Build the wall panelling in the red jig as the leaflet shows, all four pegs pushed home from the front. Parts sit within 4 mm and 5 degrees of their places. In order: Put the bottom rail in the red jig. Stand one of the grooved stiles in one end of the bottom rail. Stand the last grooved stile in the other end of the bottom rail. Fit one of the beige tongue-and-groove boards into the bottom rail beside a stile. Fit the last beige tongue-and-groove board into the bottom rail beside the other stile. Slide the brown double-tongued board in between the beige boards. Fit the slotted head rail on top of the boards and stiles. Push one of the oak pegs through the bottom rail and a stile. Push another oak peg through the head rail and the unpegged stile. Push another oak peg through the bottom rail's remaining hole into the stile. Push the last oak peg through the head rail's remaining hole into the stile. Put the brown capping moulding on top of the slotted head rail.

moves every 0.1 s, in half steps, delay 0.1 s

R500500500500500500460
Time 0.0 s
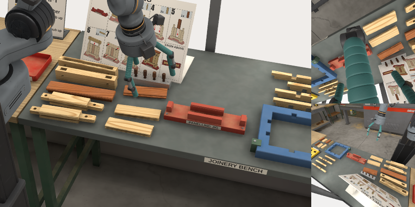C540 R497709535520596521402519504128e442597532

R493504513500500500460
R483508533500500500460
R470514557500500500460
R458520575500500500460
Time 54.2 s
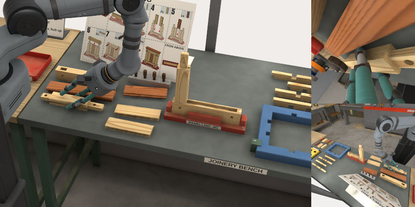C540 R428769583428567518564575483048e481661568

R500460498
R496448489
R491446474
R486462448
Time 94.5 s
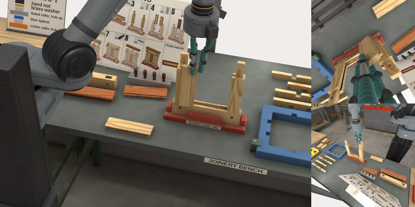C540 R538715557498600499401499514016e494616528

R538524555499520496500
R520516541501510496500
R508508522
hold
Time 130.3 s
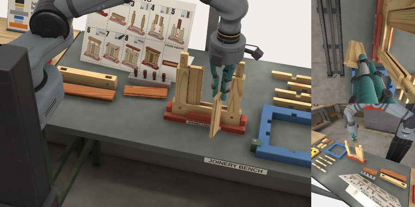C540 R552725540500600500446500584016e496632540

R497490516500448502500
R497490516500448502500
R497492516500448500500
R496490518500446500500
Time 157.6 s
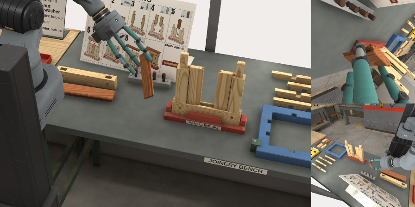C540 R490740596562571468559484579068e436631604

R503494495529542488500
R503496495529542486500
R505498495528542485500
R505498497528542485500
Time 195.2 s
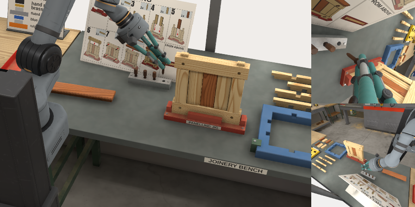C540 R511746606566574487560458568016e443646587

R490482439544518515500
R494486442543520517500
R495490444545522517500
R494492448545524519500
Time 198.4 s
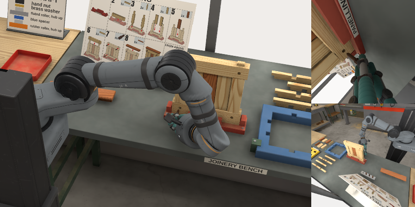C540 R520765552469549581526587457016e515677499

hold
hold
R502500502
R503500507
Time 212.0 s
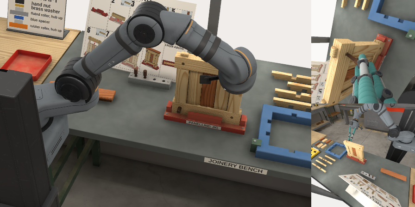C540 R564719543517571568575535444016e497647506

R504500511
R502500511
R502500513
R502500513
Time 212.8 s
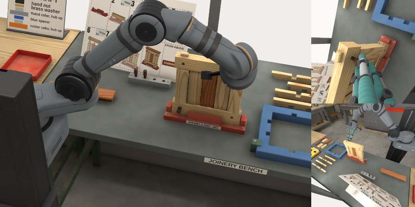C540 R566719548517571568575535444016e498647508

R502500509
R502498509
R504498511498500502500
R503498513496500501500
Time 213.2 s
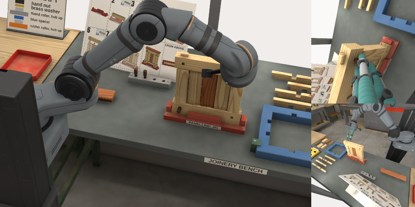C540 R566719550517572568575535444016e498647510

R502498513496500501500
R502498511496500499500
R502500509496500501500
R503500507
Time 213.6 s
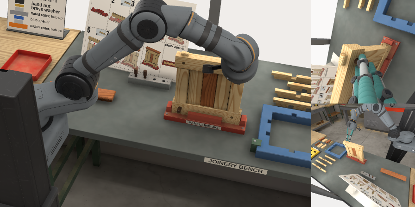C540 R567719552517574565574534442016e498647512

R501500504
hold
hold
R499502496502500498500
R498502489506500499500
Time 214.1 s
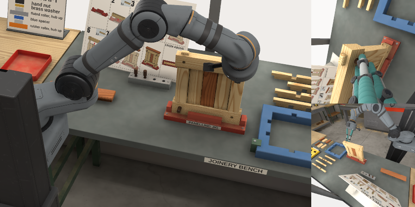C540 R567719553516575565574534442016e499648513

R497502487508500500500
R496502489506500499513
hold
hold
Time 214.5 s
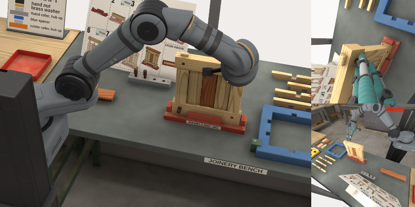C540 R566719551517571568574536444018e499648510

hold
hold
hold
R496488481
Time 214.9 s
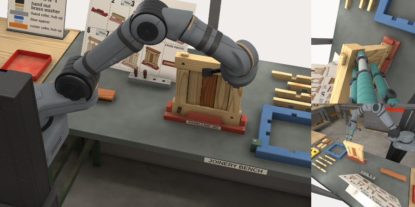C540 R566719551517571568574536444029e499648510

R490470461500498498500
R483440462496496491500
R477420481489492483500
R460416514480488476500
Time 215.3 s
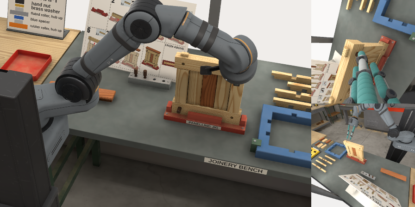C540 R564710544519572567577531445029e495644507

R447426540474482468500
R433444556471480463500
R426464564469478463500
R422482570466478467500
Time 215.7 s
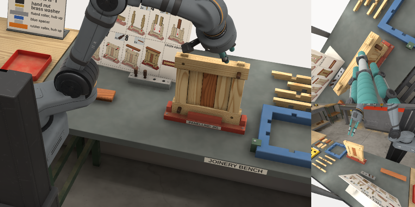C540 R552696553531577556588500452029e475633518

R424494572464478468500
R424504572463478470500
R424512572463478472500
R424518572464478476500
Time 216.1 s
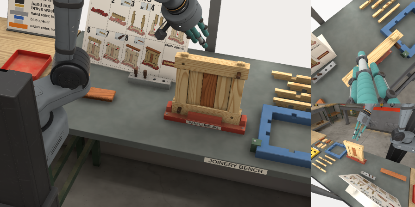C540 R535695568543581541590467472029e448628532

R424524570464478478500
R429530569463480480500
R429536569461480482500
R429540569461480482500
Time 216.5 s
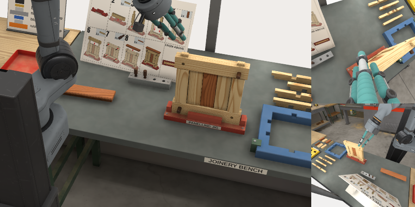C540 R519701583551582526585447498029e429627540

R429544569462480484500
R431550566462482486500
R436554564462482486500
R438558563462482488500
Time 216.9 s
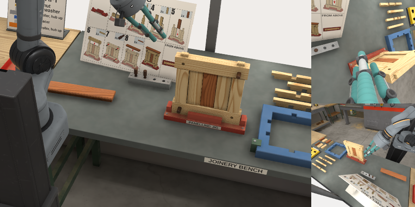C540 R503711598558580510576441527029e420628552

R441564559461482490500
R446570556463482490500
R450576553465484493500
R456584546464484495500
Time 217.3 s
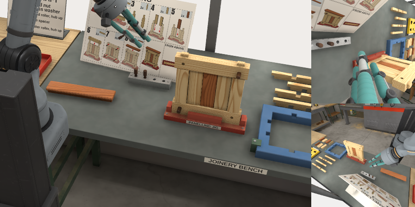C540 R490726611564576496566447553029e419634570

R463590539466486495500
R473594531472488496500
R481590521478490500500
R490572510484492501500
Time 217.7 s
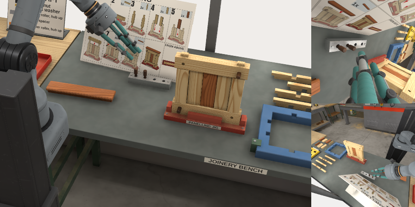C540 R483745619568572484559460570029e419647591

R497550505490494500500
R500524502
R500506500
hold
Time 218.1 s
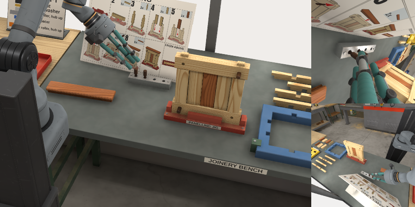C540 R482754620569570481556465575029e420656599

hold
R507514497
R515530495
R517534495
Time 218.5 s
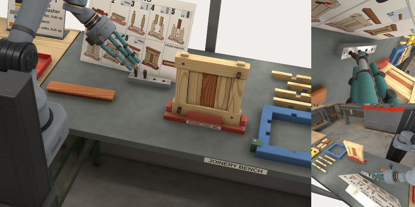C540 R483756619569570481556465575029e421657599

R515528497
R509516498
hold
hold
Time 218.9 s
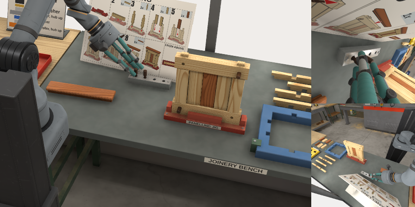C540 R486762619569570481556465575029e424661601

R500500500500500502485
hold
hold
hold
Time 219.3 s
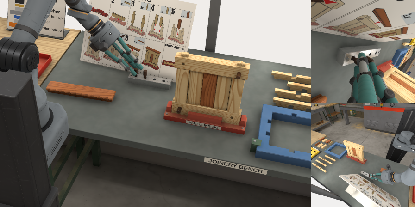C540 R486762619568571481557465575019e424660601

R500496500
R500478500
R500460498
R498454498
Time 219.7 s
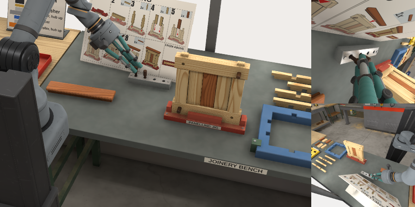C540 R486758619568571482556465575016e424659600

R500456500
R500474500
R500492500
hold
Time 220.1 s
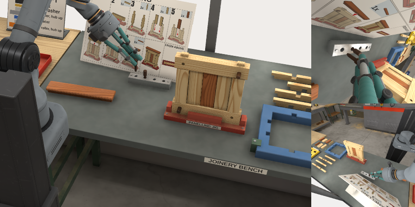C540 R486751619568571482557465575016e422653596

hold
R498486479
R499472455
R504462431
R509460414500502498500
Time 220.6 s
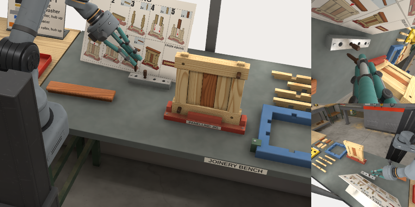C540 R486748614568571482556465575016e422650593

R522464404502502498500e498456430
R532472402506504501500e505462425
R542480403514508501500
R550486404522510500500
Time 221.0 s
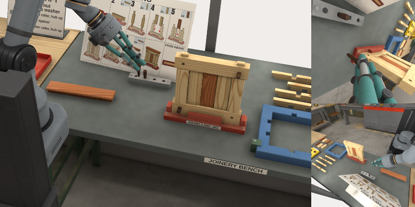C540 R490740594568571483557463573016e422640577

R553492409530512504500
R555496411536516505500
R556500417540518506500
R554504425540518506500
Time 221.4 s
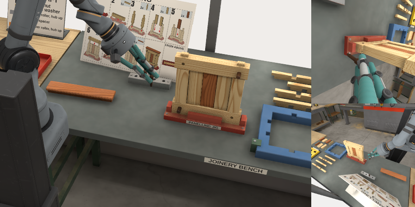C540 R502738574565576494564450558016e426633560

R548504436533516507500
R538506446527514508500
R534506452525514507500
R537506450527516508500
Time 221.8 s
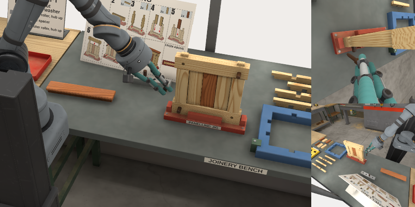C540 R512739561560580507573442536016e429637548

R549510441534520511500e529544439
R560514435542524517500e560536447
R567516440545524519500e585530456
R566518446543524519500e597526463
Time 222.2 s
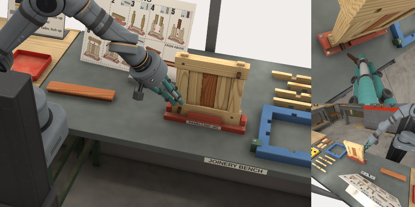C540 R522742548554582519582444509016e436646536

R565518450543524521500e604528460
R565520452542524525500
R562524458541524527500
R560526465539524528500
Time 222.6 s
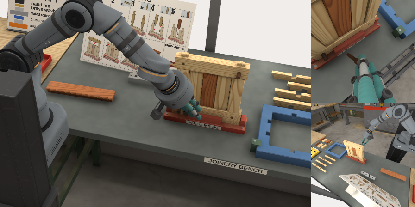C540 R538747536542582539590465474016e464655524

R559528473539524530500
R559532479536522532500
R559536490536522534500
R556540503534522535500
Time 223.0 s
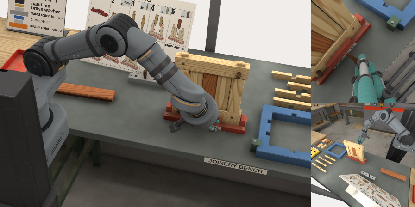C540 R551753531531578555588498453016e486666512

R552544525530520535500
R546546542526518532500
R534538544518514522500e549554498
R520524533510508512500
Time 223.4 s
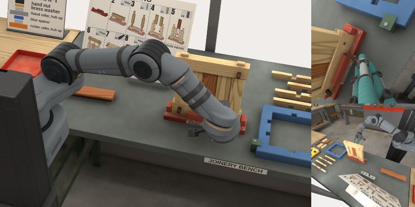C540 R561762536520573566579528445016e500676507

R506510520503504505500
hold
R500500502
hold
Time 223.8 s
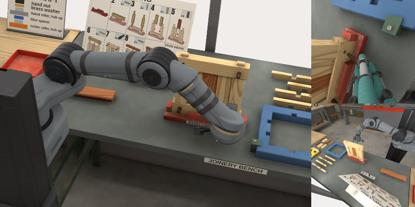C540 R563765540518571568575535444016e504681508

R502500502
R503500505502500500500
R505502507
R504504509
